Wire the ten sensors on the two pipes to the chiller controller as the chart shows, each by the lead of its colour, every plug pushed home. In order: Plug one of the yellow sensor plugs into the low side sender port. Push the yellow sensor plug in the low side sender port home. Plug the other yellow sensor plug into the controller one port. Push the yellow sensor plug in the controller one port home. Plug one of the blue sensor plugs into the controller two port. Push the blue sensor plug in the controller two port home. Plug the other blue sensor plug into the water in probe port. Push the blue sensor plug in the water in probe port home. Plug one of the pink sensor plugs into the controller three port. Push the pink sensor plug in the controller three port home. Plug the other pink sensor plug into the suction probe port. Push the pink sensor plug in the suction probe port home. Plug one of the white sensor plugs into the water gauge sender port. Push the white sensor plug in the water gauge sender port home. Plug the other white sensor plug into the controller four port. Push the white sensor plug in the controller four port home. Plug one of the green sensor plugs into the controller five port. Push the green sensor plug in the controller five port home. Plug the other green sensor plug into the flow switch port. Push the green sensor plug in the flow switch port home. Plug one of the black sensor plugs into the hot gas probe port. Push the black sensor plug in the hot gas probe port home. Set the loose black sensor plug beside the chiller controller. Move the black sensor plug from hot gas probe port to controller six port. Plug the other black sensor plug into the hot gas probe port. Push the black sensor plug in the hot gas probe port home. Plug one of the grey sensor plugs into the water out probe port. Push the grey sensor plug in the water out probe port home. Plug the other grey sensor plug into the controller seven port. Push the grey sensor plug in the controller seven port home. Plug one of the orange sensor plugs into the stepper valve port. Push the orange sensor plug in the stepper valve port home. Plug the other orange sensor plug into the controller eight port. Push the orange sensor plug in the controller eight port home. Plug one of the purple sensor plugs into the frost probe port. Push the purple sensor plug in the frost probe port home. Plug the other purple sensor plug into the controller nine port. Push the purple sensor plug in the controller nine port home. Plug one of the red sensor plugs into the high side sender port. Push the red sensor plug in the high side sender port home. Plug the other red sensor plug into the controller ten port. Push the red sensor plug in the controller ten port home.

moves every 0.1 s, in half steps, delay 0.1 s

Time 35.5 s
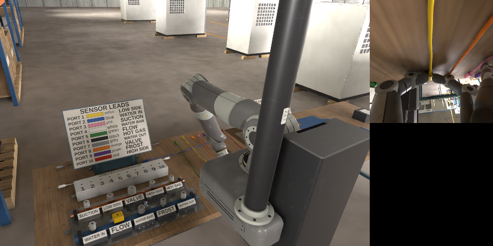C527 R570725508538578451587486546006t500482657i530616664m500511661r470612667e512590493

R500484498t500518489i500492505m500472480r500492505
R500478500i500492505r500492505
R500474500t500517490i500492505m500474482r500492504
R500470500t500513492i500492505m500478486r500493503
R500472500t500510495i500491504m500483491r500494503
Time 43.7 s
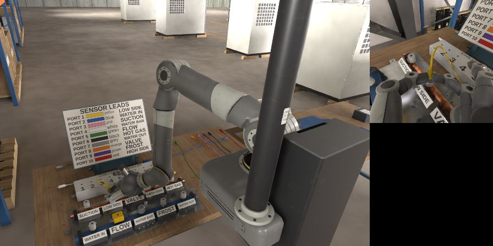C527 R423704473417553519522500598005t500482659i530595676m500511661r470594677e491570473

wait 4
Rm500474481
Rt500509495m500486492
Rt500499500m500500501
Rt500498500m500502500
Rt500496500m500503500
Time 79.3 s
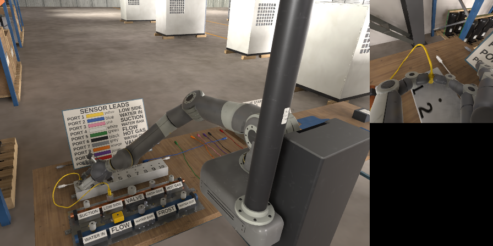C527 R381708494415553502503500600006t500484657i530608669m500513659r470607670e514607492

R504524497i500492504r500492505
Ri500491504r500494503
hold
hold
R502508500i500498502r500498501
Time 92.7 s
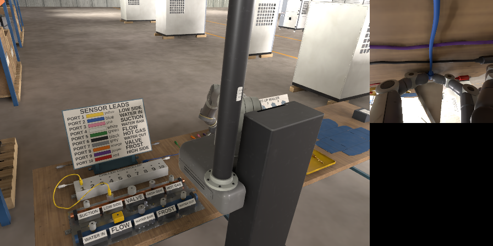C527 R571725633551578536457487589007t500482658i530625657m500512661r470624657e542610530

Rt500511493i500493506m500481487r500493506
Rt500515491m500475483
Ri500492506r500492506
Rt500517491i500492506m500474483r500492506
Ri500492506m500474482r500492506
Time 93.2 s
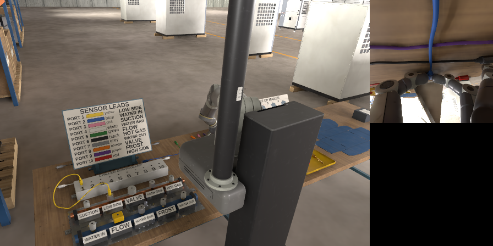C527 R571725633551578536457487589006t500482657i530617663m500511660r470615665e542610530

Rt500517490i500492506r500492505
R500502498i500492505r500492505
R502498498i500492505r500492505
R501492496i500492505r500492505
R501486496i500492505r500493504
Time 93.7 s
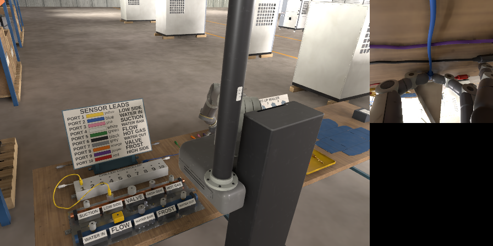C527 R571724633550578537457486589006t500482658i530612666m500512661r470604672e542609531

R500478498i500492505r500496502
R500474500t500515491i500492505m500476483r500498501
R500468502t500512493i500492505m500480487r500497501
R500472500t500509495i500491504m500486491r500496502
R500478500t500508496i500494503m500487492
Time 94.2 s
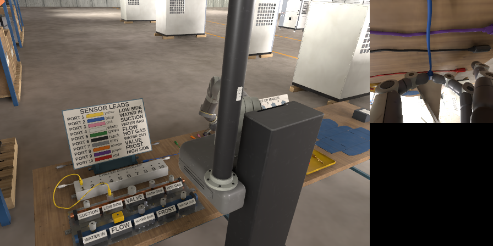C527 R571717633551578536457487589006t500482658i530599675m500511661r470597676e542600532

R500488498r500497501
Ri500497501r500499500
hold
hold
hold
R504492499e511494502
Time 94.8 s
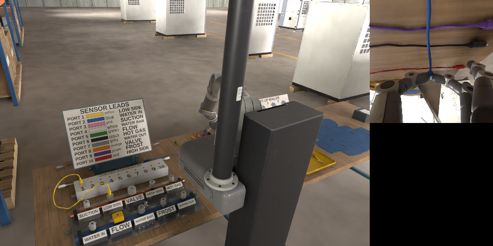C527 R571715633551578536457487589006t500482658i530593677m500511661r470595676e542598532

R508482501i500501499
R514464502
R522444500
R528422499t500509495i500501500m500486491
R530410499
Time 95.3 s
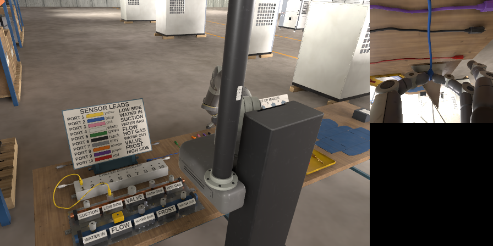C527 R576703633551578537456487589006t500482658i530594676m500511660r470595676e545585532

R530402499t500510494m500484490
R528398497t500512493m500481488
R524394498t500514491m500479486e523418482
R522396496t500515490m500477484e525424478
R521394494t500517489m500475482e520426476
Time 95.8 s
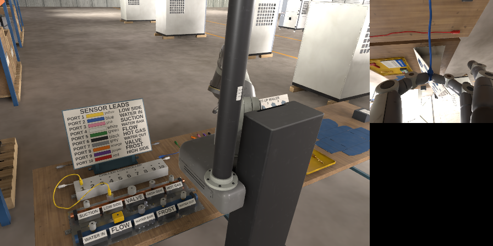C527 R583677633551578537456486589006t500482658i530594676m500511660r470595676e550565529

R517394495e516430473
R515394495t500518489m500473482e516436473
R515394495t500518488
R515394495
R513394494
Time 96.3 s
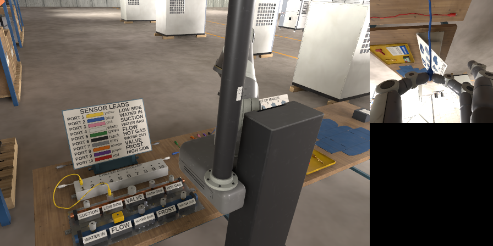C527 R588648631551578537456487589006t500482659i530594676m500511661r470595676e555545521

R513394494
R513392494
R511394494
R509396494e509462470
R509406492e510470474
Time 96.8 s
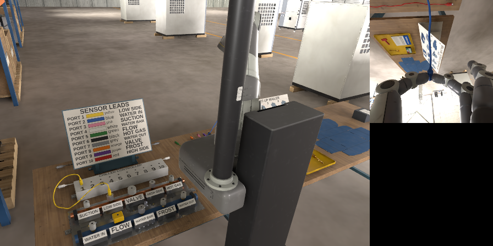C527 R591618629551578537456487589006t500482659i530594676m500511661r470595676e556531512

R509420494
R506444497
R502468498t500517489m500475483r500499500
R500484500t500514491i500497501m500480487r500497501
Rt500511493i500495502m500485491r500495502
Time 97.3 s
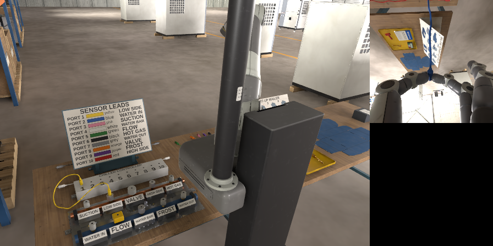C527 R592601628551578536457487589006t500482659i530594676m500511661r470594677e558525507

Rt500510494i500497501m500487492r500498501
Ri500501500r500501500
hold
hold
hold
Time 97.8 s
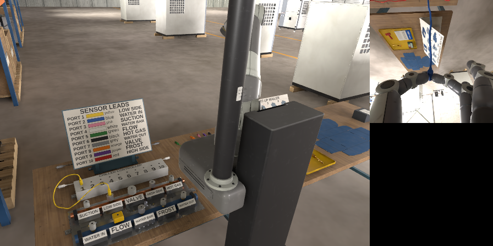C527 R592601628551578536457487589006t500482659i530593677m500511661r470593677e557525507

hold
hold
Ri500501499r500501499
hold
hold
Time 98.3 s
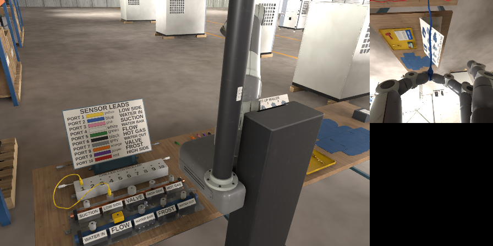C527 R592601628551578536457487589006t500482659i530594676m500511661r470594677e557525507

hold
hold
hold
hold
hold
B499500500
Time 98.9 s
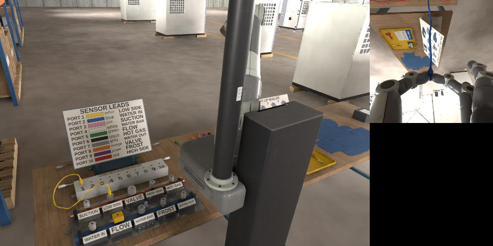C527 R592601628551578536457487589006t500482659i530594676m500511661r470594676e557525507

B491500500
B476500500
R505496493 B462500500
B453500500
B450500500
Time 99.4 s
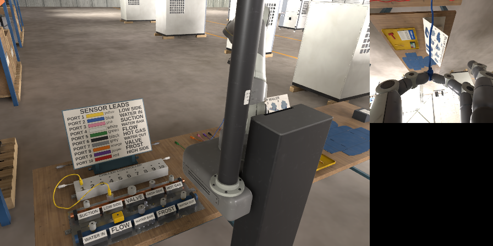C527 R597602620551578536457487589006t500482659i530594676m500511661r470594676e562525499

B454500501
B464500501
B479500500
hold
hold
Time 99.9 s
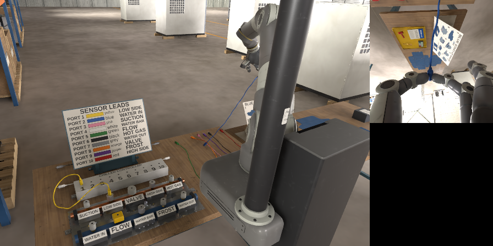C527 R609601600551578537457486589006t500482659i530594676m500511661r470594676e574525480

hold
hold
hold
hold
hold
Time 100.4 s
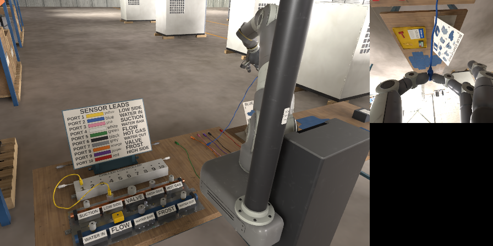C527 R609601601551578536457487589006t500482659i530594676m500511661r470594676e573525480

hold
hold
hold
hold
hold
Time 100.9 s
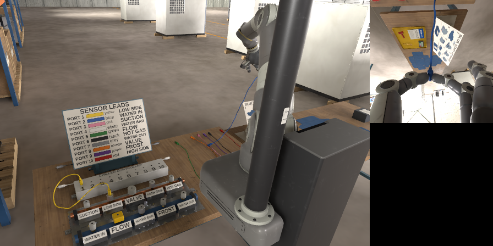C527 R608601601551578536457487589006t500482659i530594676m500511661r470594676e573525480

hold
hold
R490500491
R479502483498502502500
R460502468493504509500
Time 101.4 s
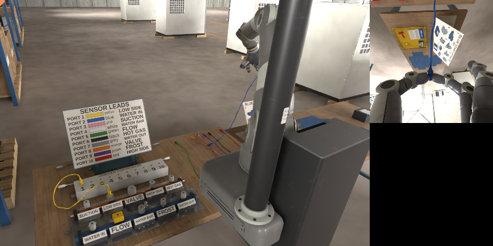C527 R608602601551578536457487589006t500482659i530594676m500511661r470594676e573524479

R442504455489504516500m500487493
R428506445485508521500t500511493m500486492
R421510438482512525500t500513492m500483490
R417512439481512530500t500514491m500481488
R415514439481512532500t500515490m500478486
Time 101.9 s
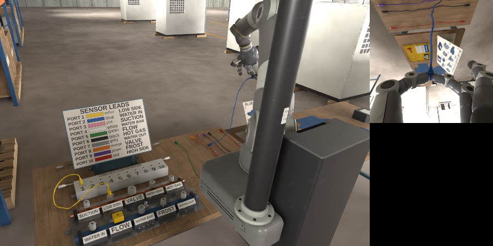C527 R591603588540588525464490593006t500482659i530594676m500511661r470594676e571519475

R415516439481514532500t500517488m500476483e507494493
R413520442483514529500t500518487m500473481e509496494
R413522444483514529500
R414524446485514529500
R412528448487516529500
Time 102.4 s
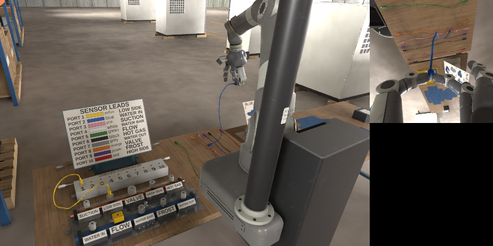C527 R567609571515599507478497597006t500482658i530594676m500511661r470594676e571517472

R410530450487516531500
R411532452487516531500
R413534454487516531500
R411536454489516532500
R411538456491518532500e520502499
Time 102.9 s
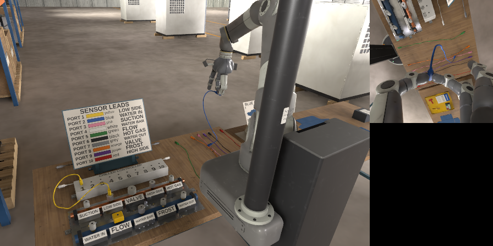C527 R541617557489599495492504600006t500483658i530594676m500511662r470594676e572516470

R410540459493518532500e522504500
R410542459493518532500e521506503
R410542459493518532500
R410542459496518533500
R410542461497520533500
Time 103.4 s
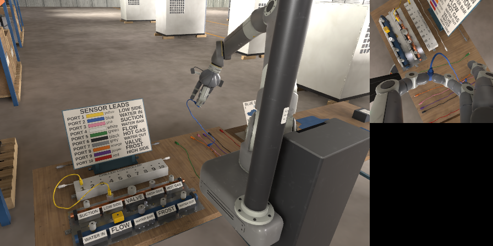C527 R516628545460592492506511599006t500483658i530594676m500511662r470594676e576517471

R412544462497520533500
R410546463497522533500
R410546463499522533500
R410548463499522533500
R413546464501520530500
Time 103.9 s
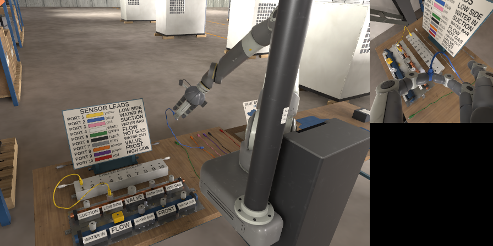C527 R490641535435576500521518596006t500483658i530594676m500512662r470594676e584525477

R426538470502518526500
R439532476502516522500
R445528477501516520500
R446528479501516520500
R446528479503514518500
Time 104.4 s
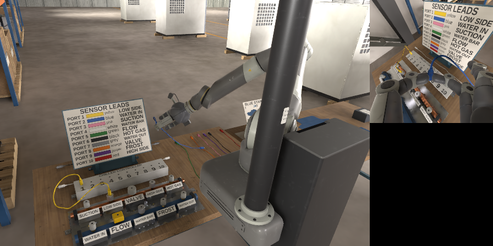C527 R470651527420559512531523592006t500483658i530594676m500512662r470594676e598551489

R446528479503514518500e532648523
R441532476503514518500e510646521
R424540472503514518500
R411548468502510514500e453636522
R407554467503506508500e429598524
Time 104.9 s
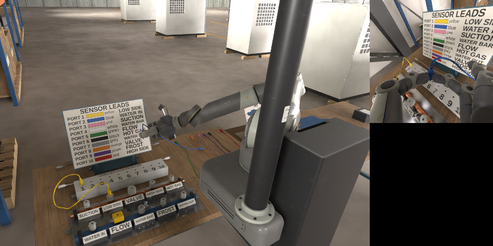C527 R450661520414545524538527588006t500483658i530594676m500512662r470594676e599595498

R407552465504500501500e417572522
R409550467505492495500
R411552468509484490500
R409554469512480486500
R411554468513478484500
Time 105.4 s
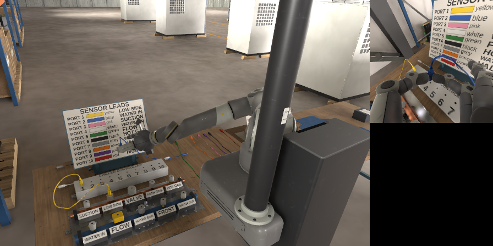C527 R427674512413546521533522592006t500483658i530594676m500512662r470594676e578604503

R411554468515476483500t500517489m500472480
R416556470516476485500
R420554473514478485500
R431550477512482488500
R446540481511488492500t500518489m500471479
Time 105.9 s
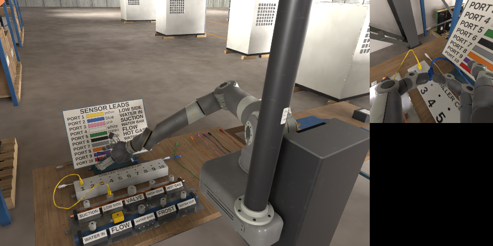C527 R403690503417556508514506599006t500483658i530594676m500512662r470594676e543598504

R463530486507494495500
R478518492
R491510495m500472480
R498504498500500500500t500515491i500498501m500476484r500498501
Rt500512494i500495502m500482489r500495502
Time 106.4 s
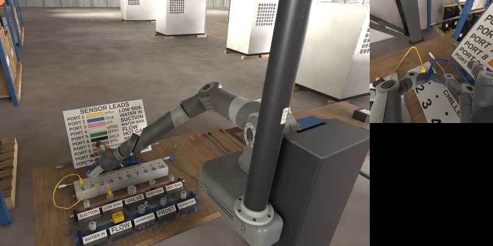C527 R393697499419559506508500600005t500483659i530594676m500511662r470594676e530600500

Rt500510494i500497502m500484490r500497501
Ri500500501r500499500
Rt500510494i500502499r500502499
hold
hold
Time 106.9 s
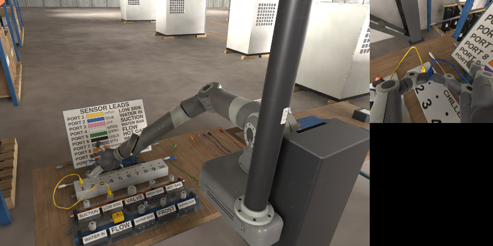C527 R393697499419559506508500600005t500483659i530592677m500511662r470592677e530600500

hold
R500500500500496502500
R500500500501494504500
R502500502501488508500
R502500502500482510500
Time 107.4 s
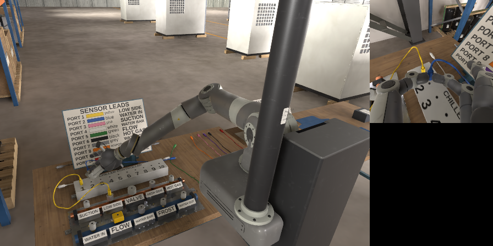C527 R393697499418558504506500600005t500483659i530593677m500511662r470593677e531602500

R502500502498478513500t500511493i500501500m500483489r500502500
R500500502499476516500t500513492m500480487
R500500502499476516500t500514491i500501500m500478485
R503502504499476516500t500516490m500475483
R503502504496478515500t500518489m500473481
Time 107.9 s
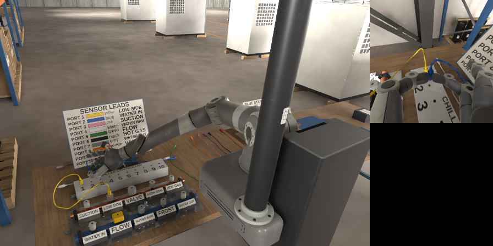C527 R393697499413547487485500599005t500483659i530594676m500511662r470595676e539616500

R502502502496480513500t500519488m500471479
R500500500497486509500t500518489m500473481r500499500
R500500498499492504500t500515490i500499500m500476484r500498500
R500500500498496502500t500515491m500477485
Rt500511493i500497501m500482489r500498501
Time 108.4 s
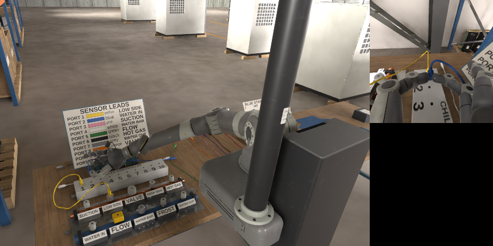C527 R394697499412538472469499595005t500483660i530594676m500511662r470594677e539625497

Rt500510494i500499501m500484491
R500498500m500484490r500501500
Ri500501500
hold
hold
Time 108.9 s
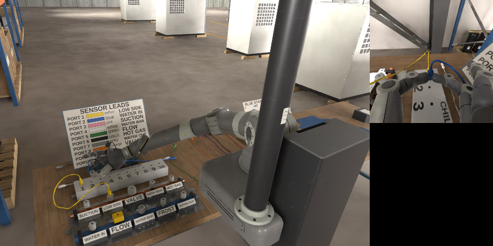C527 R394697500412538471469500595005t500483660i530593677m500511662r470593677e539625496

Re498496500
Re494488503
Re491482506
Re490484504
Re490480504
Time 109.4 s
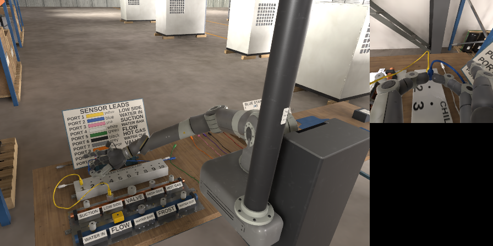C527 R394697500412538471469500595005t500483660i530593677m500511662r470593677e538623497

R500500498i500501499r500501499e489482504
R500508498e492494499
R500514500e495508495
R500526500500500502500e494522491
R500532500498500502500
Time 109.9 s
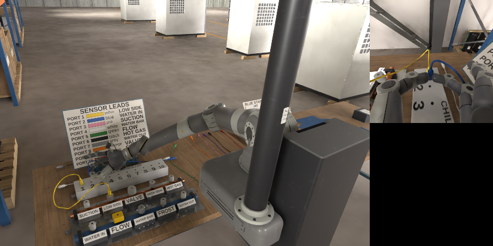C527 R394699499412537471469500595005t500483660i530594676m500511662r470594676e536621497

R500534498
R500528500
R500522500
R500518500
R502514500
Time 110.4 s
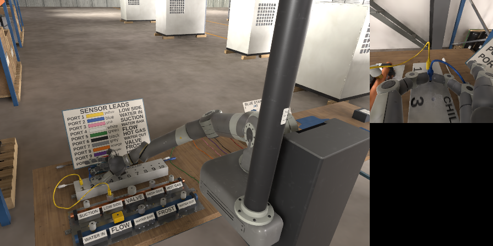C527 R393707499412536471469500595005t500483660i530594676m500511662r470594676e533627494

R502514500t500511493i500501500m500482489
R502514500t500513492m500480487
R500514500t500515491m500477485
Rt500516490m500475483
Rt500518489m500473481
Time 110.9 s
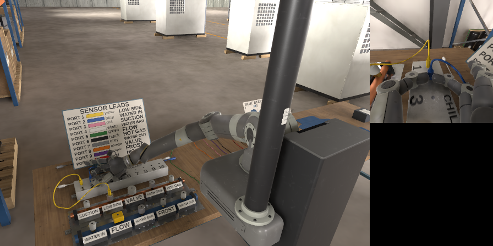C527 R394709500411536471469500595005t500483659i530595676m500511662r470594676e532629493

Rt500519487m500470478
hold
Rm500471479r500501500
Rt500514491i500507496m500479485r500508496
Rt500504496i500519489m500495494r500517491
Rt500497498i500522486m500506498r500521488
Rt500495498i500517489m500508498r500517489
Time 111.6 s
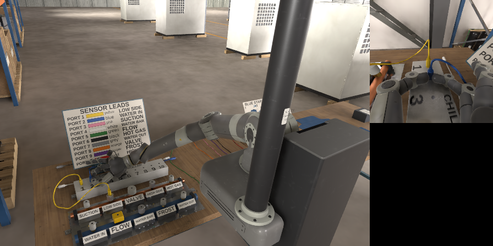C527 R394710500412536471469500595006t500483658i530610668m500512660r470609669e532629493

Ri500512491m500509500r500514489
Ri500508494m500505500r500510492
R502498500t500499500i500506495
Ri500504497
R498498498500500498500m500500501r500501499
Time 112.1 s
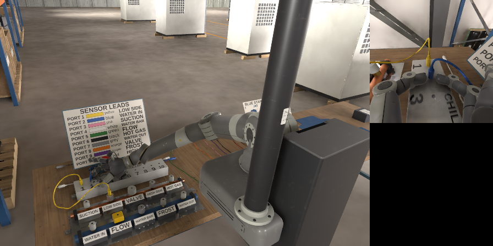C527 R394710499412537471469500595018t500478657i530623658m500520659r470624657e532629493

R493494497501500496500
R489492494503500491500
R489490494504500489500
R489490496505500491500
R493494495503500493500
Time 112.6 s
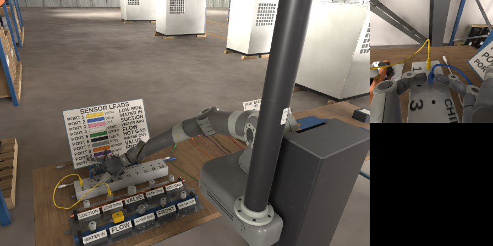C527 R391708498414543472469500595018t500478657i530625657m500520660r470625657e529623494

R496496499501500496500
R500498500
hold
hold
R500500500
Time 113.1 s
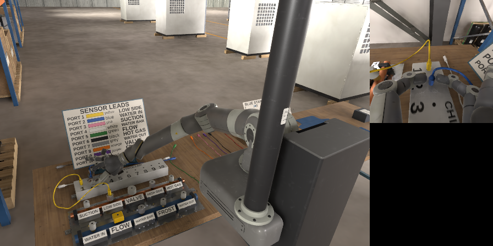C527 R391708498415545472469500595018t500478657i530625657m500520660r470625657e528621495

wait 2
Rt500505501m500495500
hold
Rm500494499
Rt500504500m500494500
Rt500502498i500499501m500494497r500499501
Rt500508494i500496503m500484491r500495505
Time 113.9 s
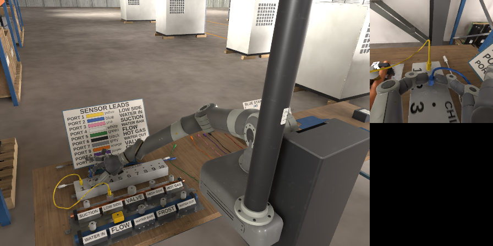C527 R391708498415545472469500595010t500482659i530625657m500516661r470625657e528621495

Rt500515490i500493506m500475483r500493506
Rt500517490i500493506m500474483r500493506
R500500500t500516491i500492506r500492506
R498504498i500492506r500492506
R498508498i500492506r500492506
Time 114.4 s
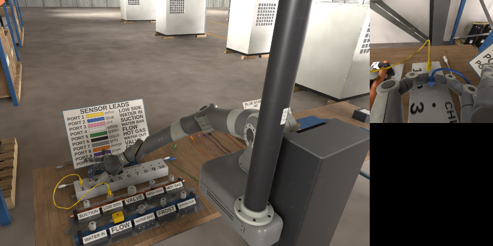C527 R391708498415545472469500595006t500484657i530617663m500514659r470617663e528621494

R498516498i500492505r500492505
R500520498i500492505r500492505
R500522500i500493504r500493504
R500522500i500493504r500492504
hold
